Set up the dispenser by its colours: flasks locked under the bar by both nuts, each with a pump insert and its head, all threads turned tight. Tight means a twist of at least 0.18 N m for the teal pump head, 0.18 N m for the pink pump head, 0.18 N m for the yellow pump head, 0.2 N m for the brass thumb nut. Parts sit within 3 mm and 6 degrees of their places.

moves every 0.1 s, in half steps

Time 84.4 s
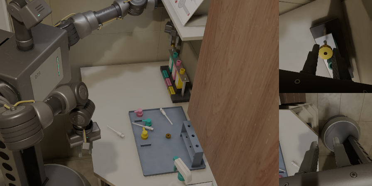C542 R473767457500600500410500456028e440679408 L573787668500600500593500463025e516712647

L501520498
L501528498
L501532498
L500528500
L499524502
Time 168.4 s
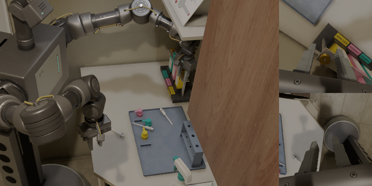C542 R482767466500600500415500447028e454679414 L580788599498600502440497580038e522704614

L410508405508552514500
L410518405507552516500
L410522405506552518497
L408524404505552519500
L408528404504550521500
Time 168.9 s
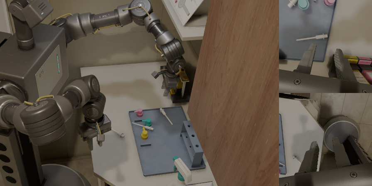C542 R482767466500600500415500447028e454679414 L553792572487598514490485598035e523701603

L409530407504550521500e501506418
L413532409502548520500
L413534409499548521500
L413538409498548522500
L414542410500546523500
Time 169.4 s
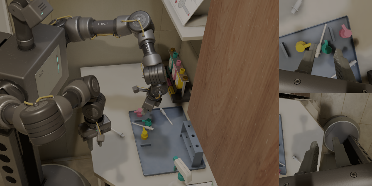C542 R482767466500600500415500447028e454679414 L530801547478595524537486592035e522705580

L416546411500544523500
L418552415497544524500
L424556421495540523500
L442556441497530517500
L465548465496518510500
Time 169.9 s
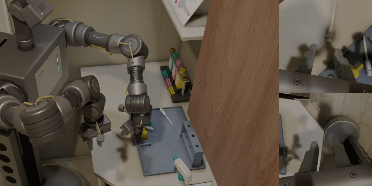C542 R482767465500600500415500447028e454679414 L510815526470590532570498572035e515718554

L484530483497508505500
hold
hold
hold
L500500500 B500500501
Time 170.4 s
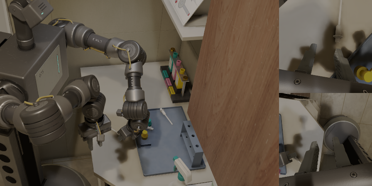C542 R482767466500600500416500447028e454679414 L508819524469589532572500569035e514721551

B500500511
B500500526
R502500504 B500500536
L501500505 B500500532
B500500518
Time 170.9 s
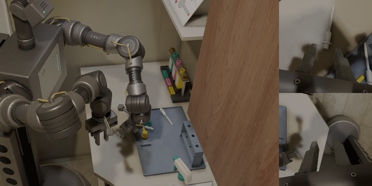C542 R489768473500600500420500439028e465679419 L509819534466589529566500575035e512721561

hold
R495500492
hold
hold
hold
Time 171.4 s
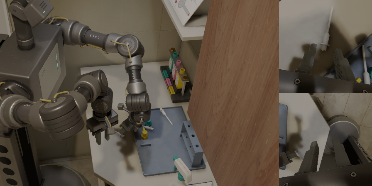C542 R489768473500600500421500439028e466679419 L509819534466589529565500576035e512721562

hold
hold
hold
hold
hold
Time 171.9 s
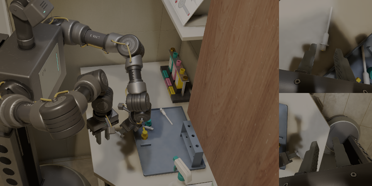C542 R489768474500600500421500439028e466679419 L509819534466589529565500576035e512721562

L498522499
L497546498500502500500
L497552498
L499544497
L501534498
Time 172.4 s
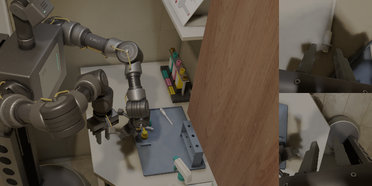C542 R489768474500600500421500439028e466679419 L508827534466589530566500575035e511729560

L502526501
L499514502
hold
hold
L500498500500500500494
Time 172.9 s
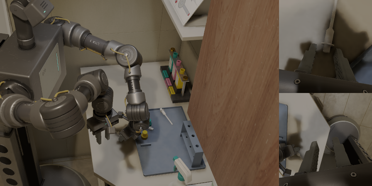C542 R489768474500600500421500439028e466679419 L508832534466589530566500575035e511731559

hold
hold
L500500500500500500494
hold
L500500500500500500494
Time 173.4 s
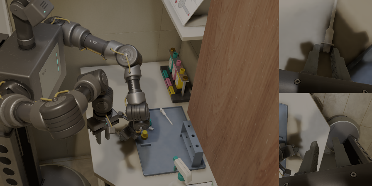C542 R489768474500600500421500439028e466679419 L508832534466589530566500575023e511731559

hold
L499500502500500500494
hold
L500500500500500500496
hold
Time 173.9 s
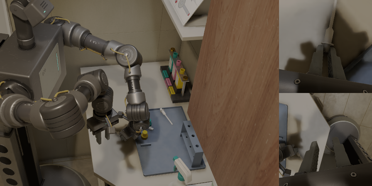C542 R489768474500600500421500439028e466679419 L508832534466589530566500575011e511731559

L500500500500500500497
L500500500500500500497
L500500500500500500497
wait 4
L505474510502496497500
L513448524505492491500
L529432553510486483500
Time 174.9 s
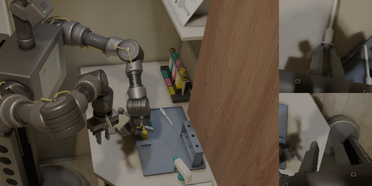C542 R489768474500600500421500439028e466679419 L510825537469590531563495578011e512727562

L542432577516480474500
L551432590519474469500e512418557
L554432596520472468500e505418553
L554434596518472467500e503430556
L554436596517472464500
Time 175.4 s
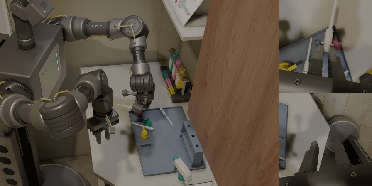C542 R489768474500600500421500439028e466679419 L524807562487591540536467587011e516707578

L553438598516474463500e496438556
L554438599513474463500e488432547
L556438600511472462500e486436550
L555440597511472460500
L555440597511474460500
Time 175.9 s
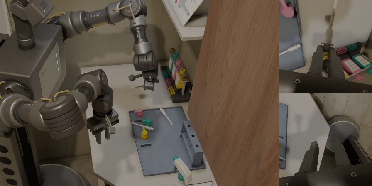C542 R489768474500600500421500439028e466679419 L539790588508587549499451587011e513691593

L554440599508474460500
L554442599506474459500
L556442600505474456500e483468555
L556442600505476456500e481470554
L556442600504476455500e481476559
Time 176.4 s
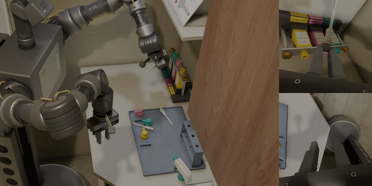C542 R489767474500600500421500439028e466679419 L553776612525579556463454581011e509682610

L556444600501476456500e481484561
L558446601499478455500e481492566
L558448601499480452500e484502572
L557452603499480452500e485512578
L557460603497480451500e486520576
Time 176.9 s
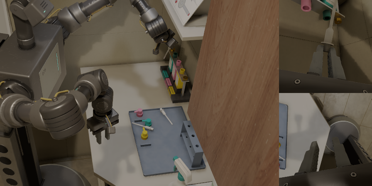C542 R489767474500600500421500439028e466679419 L569761642545563564430480569011e504681628

L555472597496482453500e487532574
L542490573496488465500e493534557
L527504547497494477500e498526534
L513506522500498488500
L504502505
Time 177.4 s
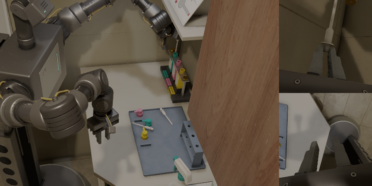C542 R489767474500600500421500439028e466679419 L577760656553553566422500563011e503687641

hold
hold
L498506499498500499500
L498516499
L498536499
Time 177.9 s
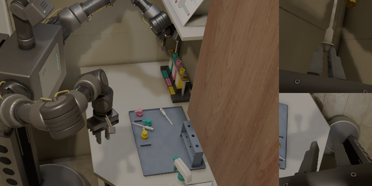C542 R489767474500600500421500439028e466679419 L577762656553553566422501563011e503688641

L501554498e518538502
L501562498e520552505
L500566500
L499568502
L500566500e517558506
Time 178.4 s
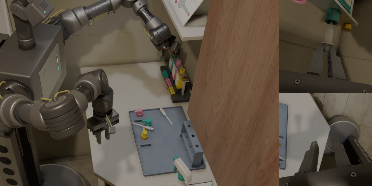C542 R489768474500600500421500439028e466679419 L577777656553553566422500563011e508700641

L499560497e515556507
L498550499
L500530500
hold
hold
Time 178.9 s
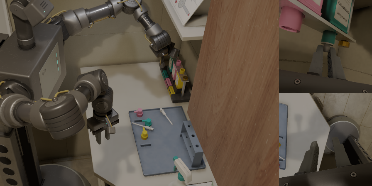C542 R489767474500600500421500439028e466679419 L577788656553553566422500563011e510709642

hold
L499502502500500500516
hold
hold
hold
L500492500
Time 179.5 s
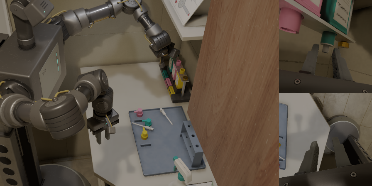C542 R489768474500600500421500439028e466679419 L577788656554553566422500563027e510709642

L499466497
L498442487494496499500
L490446452473488498500
L480468413451480496504
L478502390439472496500e499478486
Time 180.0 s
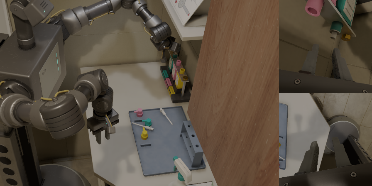C542 R489767474500600500421500439028e466679419 L575778646550564559418513555031e507701643

L475534379436466498500e508490475
L475556377436462501500e516510474
L475564377437460504504e519530481
L475570377439458507500e519542484
L472574377442456511500e520550482
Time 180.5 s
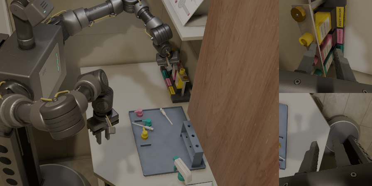C542 R489768474500600500421500439028e466679419 L569791614534590529406532510035e511705637

L472578377444456515500e520558482
L474580378447456517500e520562479
L475580384451456519500
L475580391454458521500
L479568415465468519500
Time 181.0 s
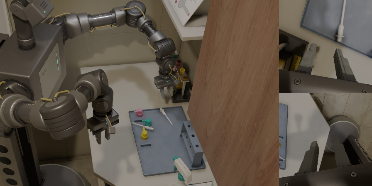C542 R489768474500600500421500439028e466679419 L562809586515599498407514465035e516722632

L485550444476478513500
L492528471487488506500
hold
hold
L500500500
